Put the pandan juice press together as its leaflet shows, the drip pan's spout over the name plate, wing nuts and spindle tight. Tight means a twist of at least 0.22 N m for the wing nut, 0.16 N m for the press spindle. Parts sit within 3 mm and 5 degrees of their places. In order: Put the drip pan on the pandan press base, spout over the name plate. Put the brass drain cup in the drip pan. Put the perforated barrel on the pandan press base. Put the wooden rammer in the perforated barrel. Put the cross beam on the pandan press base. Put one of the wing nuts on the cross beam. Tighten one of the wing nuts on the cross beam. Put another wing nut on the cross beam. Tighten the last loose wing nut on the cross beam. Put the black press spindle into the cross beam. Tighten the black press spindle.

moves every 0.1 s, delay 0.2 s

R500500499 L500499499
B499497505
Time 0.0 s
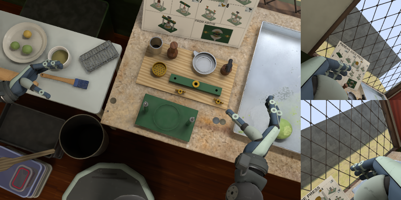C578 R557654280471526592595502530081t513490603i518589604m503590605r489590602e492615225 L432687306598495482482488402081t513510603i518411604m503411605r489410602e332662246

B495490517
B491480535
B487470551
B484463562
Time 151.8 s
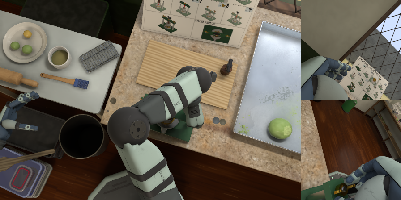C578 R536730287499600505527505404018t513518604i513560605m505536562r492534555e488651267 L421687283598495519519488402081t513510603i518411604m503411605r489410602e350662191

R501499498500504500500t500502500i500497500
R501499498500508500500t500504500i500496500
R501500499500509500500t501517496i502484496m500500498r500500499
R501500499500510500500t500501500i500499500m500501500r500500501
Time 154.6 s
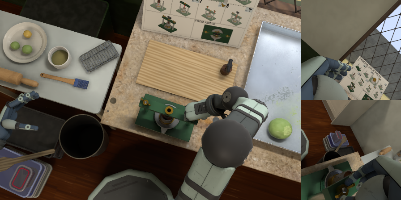C578 R537730286505600499400505498010t510523604i513555606m506536561r492534554e536631256 L421687283598495519519488402081t513510603i518411604m503411605r489410602e350662192

hold
hold
R499499499500504499500t502502500i500498500
R499499499500508499500t502504500i500497500m500500498r500501499
R499499499500510500500r500501498
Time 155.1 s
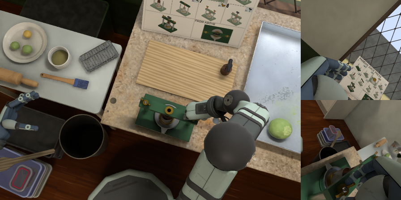C578 R537730286504600499400504502011t511522604i513556605m506536561r492534554e536631256 L421687283598495519519488402081t513510603i518411604m503411605r489410602e350662192

R499500500500510500500t502503500m500500498
R500500500501514500500t502502500i500500499
R500499499501519500500t502501500i500501500
R500499499500522500500
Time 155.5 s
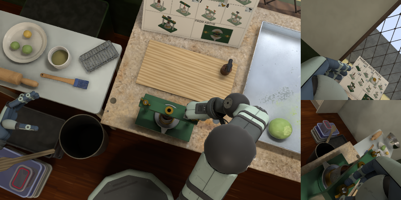C578 R536731287505600498402505517009t511523604i513554605m506536559r492535552e536629254 L421687283598495519519488402081t513510603i518411604m503411605r489410602e350662192

R500499499500522500500t502500500m500500501r500500501
R500499499500521500500
R500499499501521499500i500501500
R500499499501522499500r500499501
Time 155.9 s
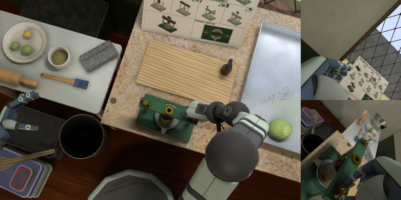C578 R536730287504600497410505543010t511523604i513555605m506536559r492535552e536627251 L421687283598495519519488402081t513510603i518411604m503411605r489410602e350662192

R500499499500522500500t501500500m499500501
R500499499500522500500
R500500498500521500500
R500499498501521499500
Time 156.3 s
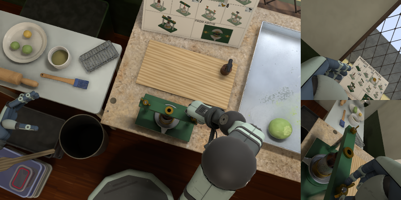C578 R536730287503600496427505568011t511523604i513555605m506536560r492534554e534624248 L421687283598495519519488402081t513510603i518411604m503411605r489410602e350662192

R500499499501522500500r500500501e483497499
R500499499500522500500
R500500499500521500500
R500500499500521499500
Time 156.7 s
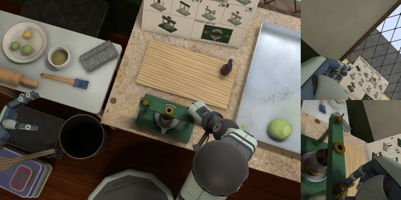C578 R536730287501600495455505589011t511523604i513556605m505536561r492534554e526622247 L421687283598495519519488402081t513510603i518411604m503411605r489410602e350662192

R500499498501520499500
R500499498501513500500
hold
R501500499
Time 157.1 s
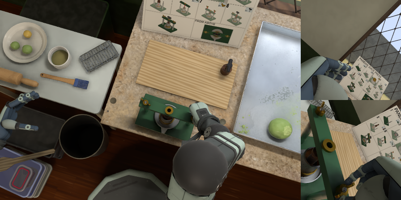C578 R536730287500600495483505598011t511523604i513556605m505536561r492534555e519622246 L421687283598495519519488402081t513510603i518411604m503411605r489410602e350662192

hold
R500499499500499500500m500500501
R500496499500491500500t502499500i499501500
R500493499500484500500t502497500i499503500
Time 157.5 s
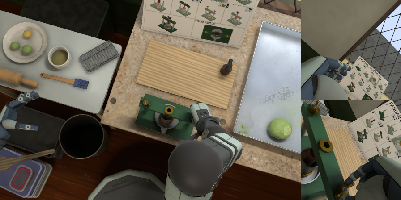C578 R536730287500600495485505599011t511523604i513556605m505536561r492534555e519622247 L421687283598495519519488402081t513510603i518411604m503411605r489410602e350662192

R501489499500482500500t502496500i500504500m500500501r500500501e505498497
R501487499499482500500t501496500i500504500e498500501
R500490500499472500500e509503505
R499495500500459501500t500499500e523507509
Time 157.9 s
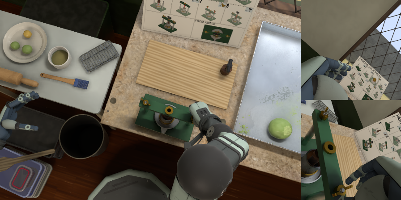C578 R536727286501600495464505593015t513520604i513559605m505536562r492534555e522621245 L422687283598495519519488402081t513510603i518411604m503411605r489410602e350662192

R500499499500452501500e527511513
R501500499499450501500
R500500499499449501500
R500500499500449501500
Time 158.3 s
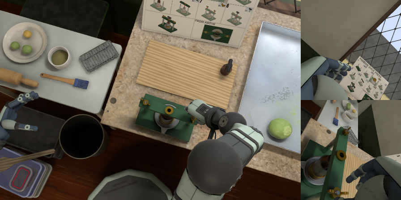C578 R536725287503600496424505565018t513518604i513561605m505536562r492534556e529623248 L421687283598495519519488402081t513510603i518411604m503411605r489410602e350662192

R499500499500449500500
R499500498500449500500
R500500498499450500500
R500499498499450501500
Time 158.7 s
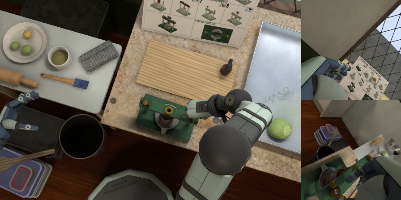C578 R536725287505600500400505497018t513518604i513561605m505536562r492534556e533629255 L421687283598495519519488402081t513510603i518411604m503411605r489410602e350662192

R500499499499450501500
R500500498500450500500e469512514
R500500498500449500500e459510509
R499500498500449500500
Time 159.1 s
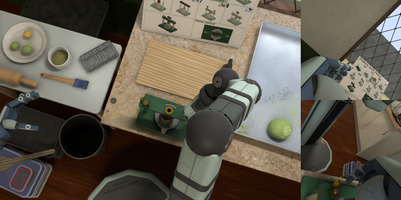C578 R536725287504600503427505431018t513518604i513561605m505536562r492534556e527636263 L421687283598495519519488402081t513510603i518411604m503411605r489410602e350662192

R500500499500449500500
R500501499500452501500
R501504499499462501500
R501509499500475500500e456538503
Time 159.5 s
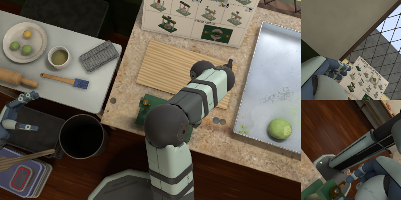C578 R536726287502600505492505400018t513518604i513561605m505536562r492534556e504642266 L421687283598495519519488402081t513510603i518411604m503411605r489410602e350662191

R501512498500487500500e473536507
R500511499e489523506
R501507499
hold
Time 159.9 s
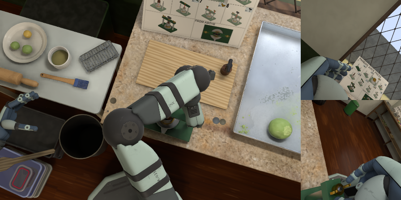C578 R536729286500600505532505405018t513518604i513561605m505536562r492534556e485656267 L421687283598495519519488402081t513510603i518411604m503411605r489410602e350662191

hold
R501499499
Rt500502500i500499500
R502500499500504500500t500501500i500498500
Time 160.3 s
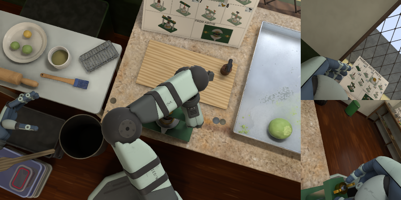C578 R536730286500600505532505405018t513518604i513561605m505536562r492534556e484658268 L421687283598495519519488402081t513510603i518411604m503411605r489410602e350662191

R502500498500507500500t501510498i501490498m500500499r500500499e513491503
R503500498500509500500t500501500i499500500m500501500r500501500
R503499498500511500500i500499500r500501500e518486502
R502499498500515500500t501511497i501490497m500500499r500500499e526480501
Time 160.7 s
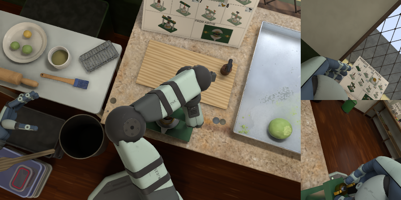C578 R537730286500600505524504403010t513523604i513556604m505536562r492534555e488655269 L421687283598495519519488402081t513510603i518411604m503411605r489410602e350662191

R501499499501519500500t502516496i502484496m500500497r500500497
R502500499501521500500t502513497i501488497e538478500
R501500499500522500500t502506499i500497500m500500497
R501500498500522500500t503503500i500499500m500500497r500500498
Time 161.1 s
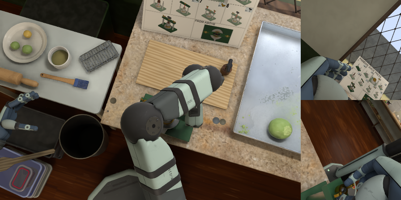C578 R537730286501600505499505400005t511526603i514551604m505537559r492534553e500647269 L421687283598495519519488402081t513510603i518411604m503411605r489410602e350662191

R501500499500522500500t503504500i500498500r500500498
R501500499500522500500t503505499m500500498r500500498
R501500499500522500500t503506499i500497500m500500498r500501498
R501501498500522500500t503505499
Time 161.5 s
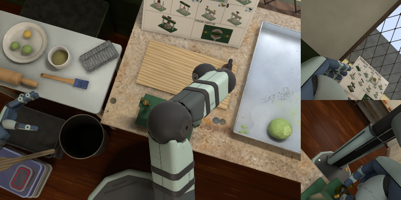C578 R537730286502600504472505404007t511525604i514552604m505537557r492534551e510643268 L421687283598495519519488402081t513510603i518411604m503411605r489410602e350662191

R501501498500522500500t503503500i500498500
R501500499500522500500t503502500i500499500m500500501
R502500499500521500500t503502500i499500500m500500502r500499501
R502501498501522500500t503501500i500501500m500500503r500499502
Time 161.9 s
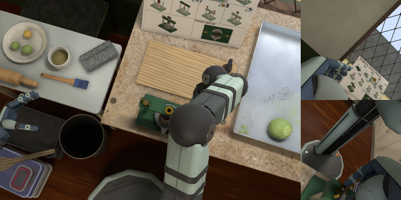C578 R537730286503600503440504420007t510525604i513552605m505537555r492535549e523639266 L421687283598495519519488402081t513510603i518411604m503411605r489410602e350662191

R501501498501522499500m500500503r500499503
R501500498500522499500t503500500
R501500499500522500500m500500502r500500502
R502500498500522500500t502500500m500500502
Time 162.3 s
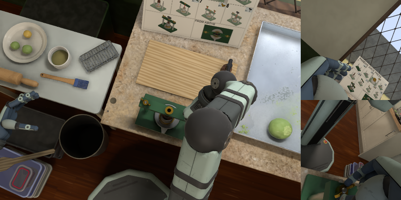C578 R537730286505600502419505442008t510525604i513554605m505537558r492534552e530636263 L421687283598495519519488402081t513510603i518411604m503411605r489410602e350662191

R502500498501522500500i499500500r500500501e513493490
R501500498500522499500r500500501
R501500498500522499500m500500501
R501500499500522500500e503496495
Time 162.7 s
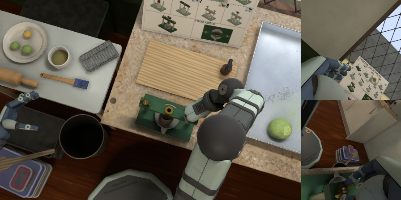C578 R537730286505600501406505467008t510525604i513554605m505536560r492534553e534634260 L421687283598495519519488402081t513510603i518411604m503411605r489410602e350662191

R501499499501520500500
R501499499501513500500
hold
Ri500499500
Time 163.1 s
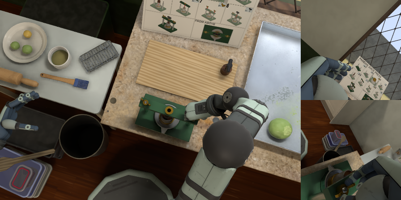C578 R537730286505600499400504496008t510525604i512555605m505536561r492534554e536631256 L421687283598495519519488402081t513510603i518411604m503411605r489410602e350662192

R501500499r500500501
hold
R501500499500504499500
R500500499500508499500
R500500499500510500500
R500500499500510500500
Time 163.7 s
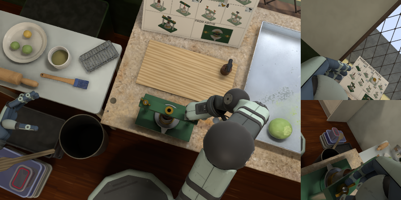C578 R537730286505600499400505501008t510525604i513556606m505536561r492534555e536631256 L421687283598495519519488402081t513510603i518411604m503411605r489410602e350662192

R500500499500514500500
R500500499500519500500
R500500499501522500500
R501500499501522500500
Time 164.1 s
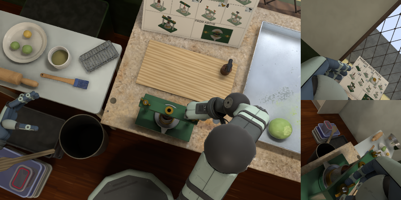C578 R537731286505600498401505515008t511525604i513555606m505536561r492534555e536630254 L421687283598495519519488402081t513510603i518411604m503411605r489410602e350662192

R501499499500522500500
R501499499500522499500
R500500499500522499500
R501500499501521500500
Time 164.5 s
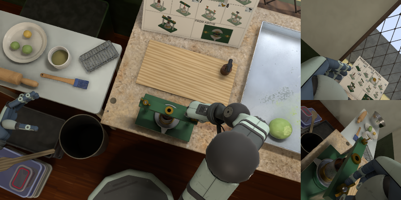C578 R537731286503600496413505549009t511525604i513555606m505536561r492534555e535626250 L421687283598495519519488402081t513510603i518411604m503411605r489410602e350662192

R501499499501521500500
R501500499500522500500
R501500499500522499500
R501500499500521499500
